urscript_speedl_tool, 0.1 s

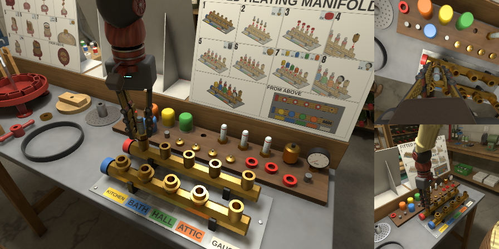R -117 357 460, 0 100 0, 99 0 -14, 25. Base. Camera 1322, -1 60 80, 100 2 0

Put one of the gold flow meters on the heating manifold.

speedl(in_tool([-0.002, 0.006, 0.001, 0.00, 0.00, 2.20]), a=5)
rq_move(221)
set_base([0.000, 0.000, 0.00])
